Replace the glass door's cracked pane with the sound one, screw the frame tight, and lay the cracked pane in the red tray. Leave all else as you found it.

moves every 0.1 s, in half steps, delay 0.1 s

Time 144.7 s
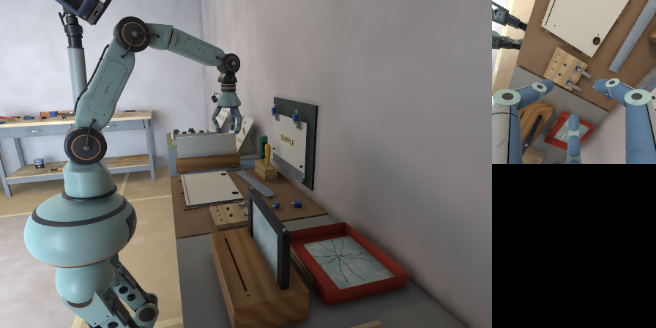C518 R482556544498600500596502528066t500458647i536520647m465520646e409472502

B500538499
B500538499
B500538500
B500538500
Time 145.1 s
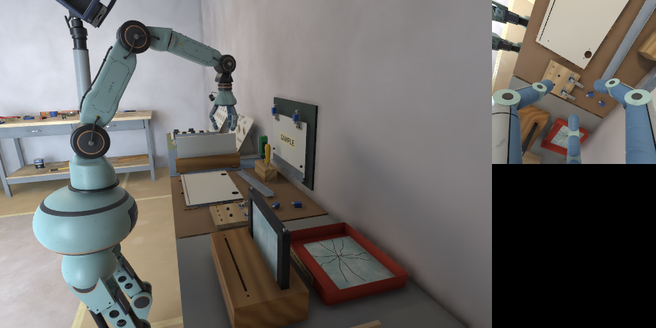C518 R477556560498600500596502527066t500458647i536520647m465520646e404472518

B500536499
B500535499
B500535499
B500534500
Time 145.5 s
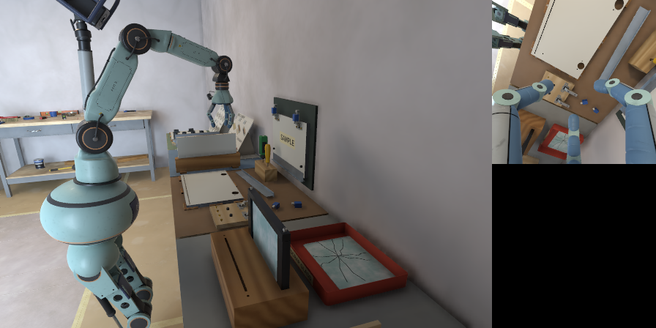C518 R473556575498600500596502527066t500458647i536520647m465520646e400472534

B501533500
B501531500
B500530499
B500529499
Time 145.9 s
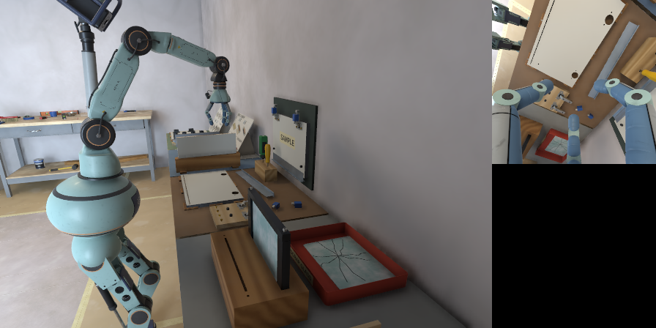C518 R470556589498600500596502527066t500458647i536520647m465520646e397472548

B500528500
B500526500
B500525499
B500524499
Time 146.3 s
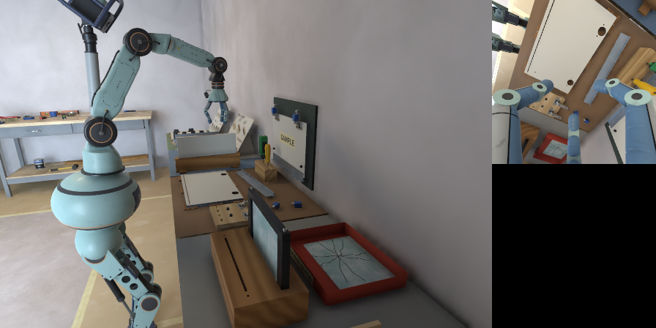C518 R466556600498600500596502527066t500458647i536520647m465520646e393472559

B500522500
B500520500
B500519500
B500517500
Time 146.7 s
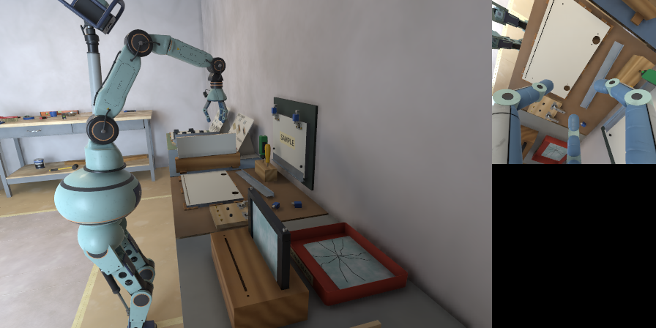C518 R464556610498600500596502527066t500458647i536520647m465520646e391472569

B500516500
B500514500
B500512500
B500510499
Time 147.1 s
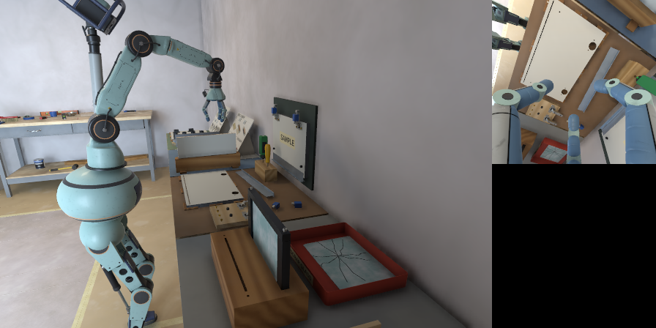C518 R462556616498600500596502527066t500458647i536520647m465520646e389472575

B500509499
B500507500
B500505500
B500504500
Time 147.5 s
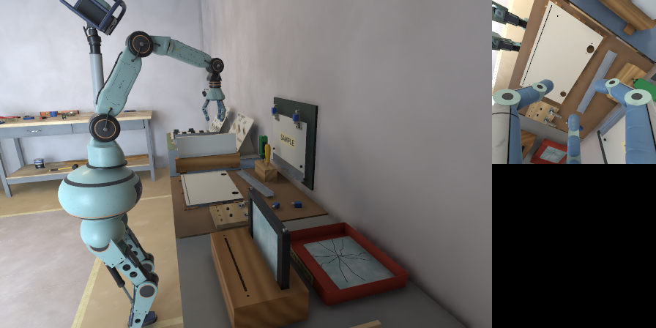C518 R461556620498600500596502527066t500458647i536520647m465520646e388472579

hold
hold
hold
R503500499
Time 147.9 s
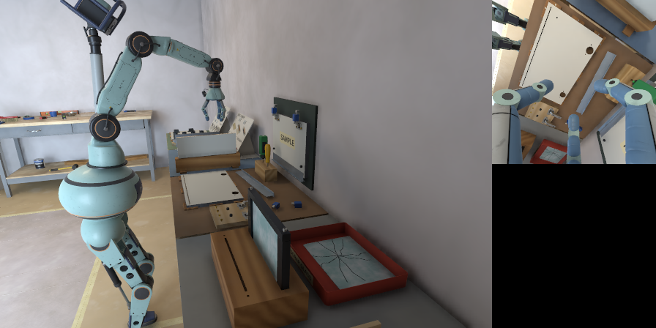C518 R461556621498600500596502527066t500458647i536520647m465520646e388472580

R509504505501500498500
R521508512501500496500
R541512522501500492500
R559518530503500486500
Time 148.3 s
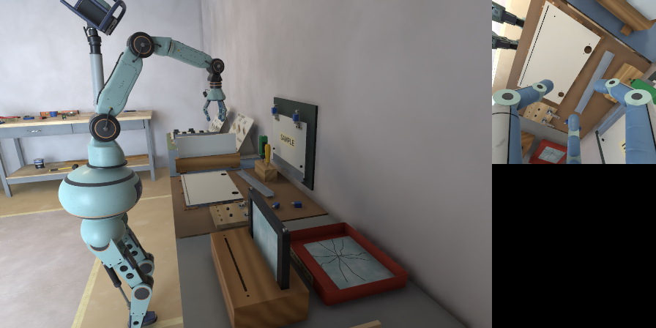C518 R463557622500600501596500527066t500458647i536520647m465520646e389473581

R575526540504500482500
R586530544504500482500
R591530548505500481500
R593530549508500479500
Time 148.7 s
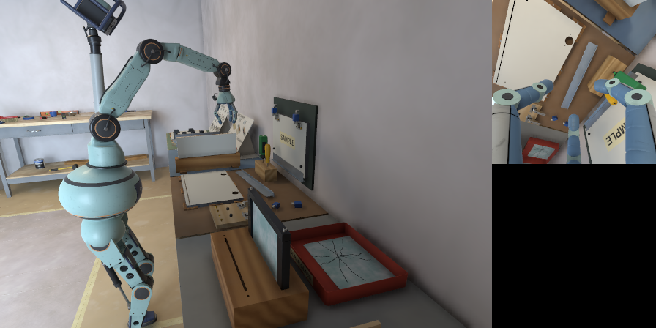C518 R479562630510599503596489526066t500459647i536520647m465520646e398481587

R591530548508500479500
R591530548506502479500
R593530549506502479500
R591530548506500479500
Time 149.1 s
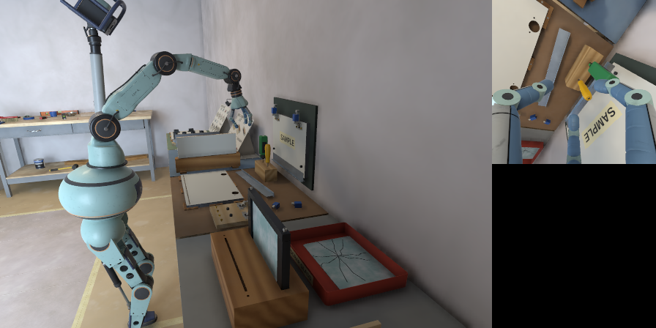C518 R499569640524597507594475525066t500459647i536520647m465520646e409493594

R582528543505500481500
R570522536504500484500
R548514526504500489500
R530510517503500492500
